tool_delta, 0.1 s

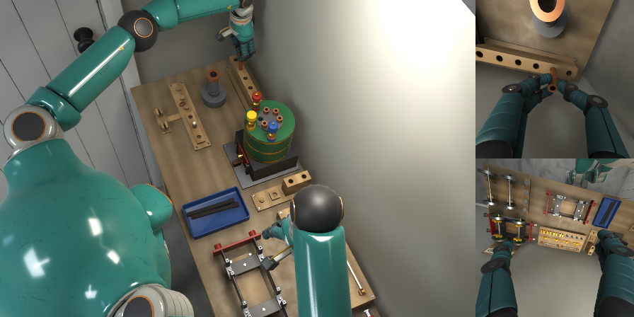R 124 873 273, 1 100 0, -61 1 80, 126, tips 0 -75 146, 12 74 147, -12 74 147. L 32 1137 990, 2 100 4, -53 -2 85, 4, tips 0 11 145, 12 -11 147, -12 -9 146. Base. Camera 1277, 2 87 48, 100 -2 0

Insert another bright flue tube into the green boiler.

R500500500i500500500m500500500 L499501477500500500496t500494497i500505499m500505498
